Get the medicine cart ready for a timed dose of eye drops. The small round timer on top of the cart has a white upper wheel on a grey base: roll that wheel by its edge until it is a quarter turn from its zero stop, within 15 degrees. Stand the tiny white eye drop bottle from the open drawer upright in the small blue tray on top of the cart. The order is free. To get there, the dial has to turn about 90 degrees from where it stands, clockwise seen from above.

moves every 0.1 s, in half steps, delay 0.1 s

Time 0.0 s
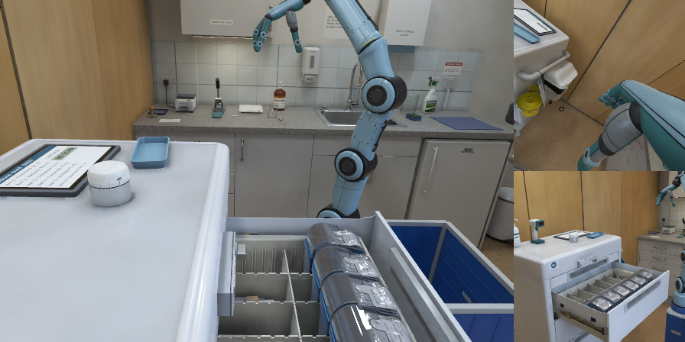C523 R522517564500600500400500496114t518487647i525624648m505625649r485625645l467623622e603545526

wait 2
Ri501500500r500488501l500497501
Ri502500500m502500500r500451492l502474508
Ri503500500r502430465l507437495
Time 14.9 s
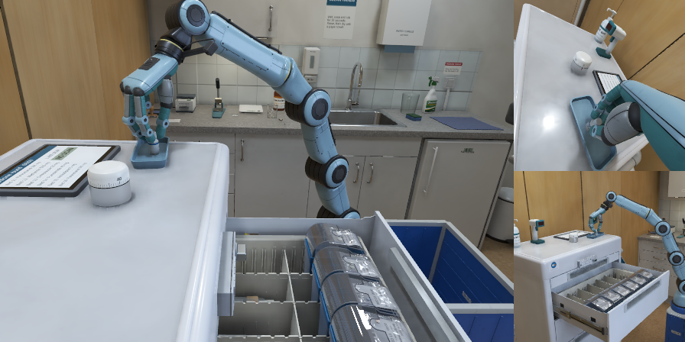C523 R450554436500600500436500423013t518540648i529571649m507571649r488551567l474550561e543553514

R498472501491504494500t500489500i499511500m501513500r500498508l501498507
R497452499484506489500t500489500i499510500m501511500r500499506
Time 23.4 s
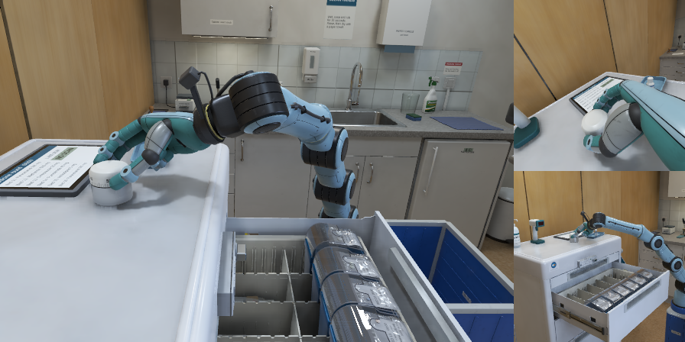C523 R448555384433563460444492582054t522520648i531591649m509591648r488550567l474550561e550571472

R495520496t499509499i499495499m499495499
R494520494t500499500i500501500m500501500r500499500
R494518494r500499500
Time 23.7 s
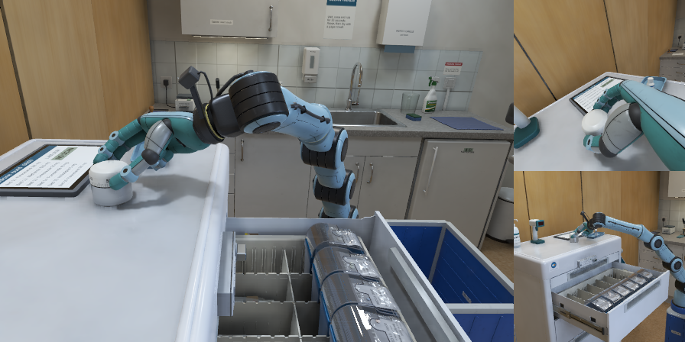C523 R448555384433563460444492582054t522519648i531591649m509592648r488551567l474550561e550571472

R496514493t499500500i500501500
R499500498t499500500m500501500
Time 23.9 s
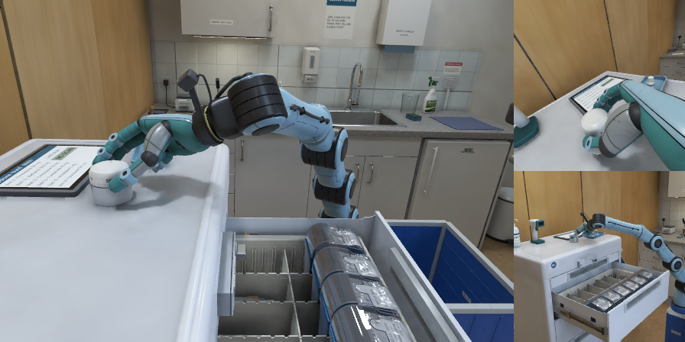C523 R448557384434563460444492582058t523517648i531593649m509593648r488550567l474550561e550571472

R502494499t500498500i500503500m500502500
R500490500t498494500i499507500m500507500r500499502l500498502
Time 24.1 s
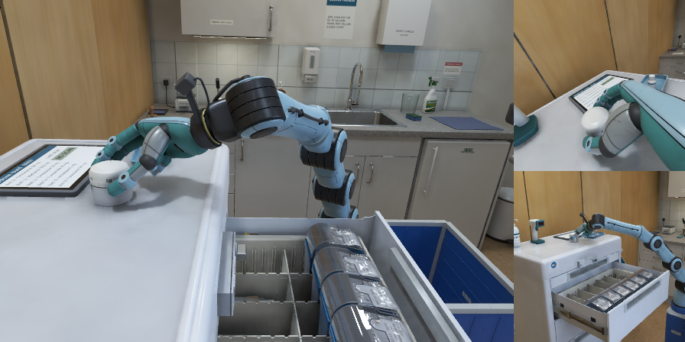C523 R447557384434564460444492582059t522517648i531593649m509594649r488550567l474550561e550571471

R501482502496500500500t497491500i498510500m499510500r500499505l500499504
R501472502492500502500t496490500i498510500m499511500r500499504l501497505
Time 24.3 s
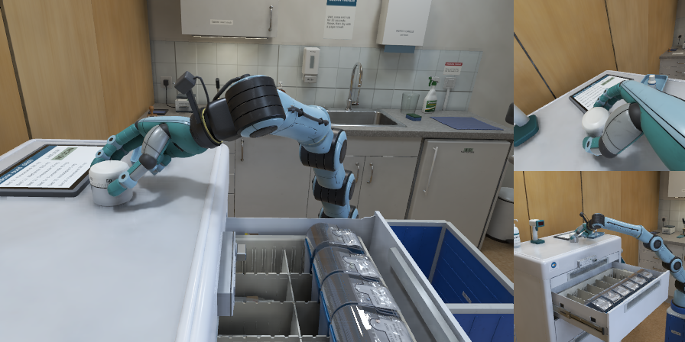C523 R447557383434564460443492582063t522515648i531596649m509596649r488549567l474549561e550572471

R502454503485500507500t497492500i498508500m499509500r500499507l501499506
R502438503482500509500m500504500
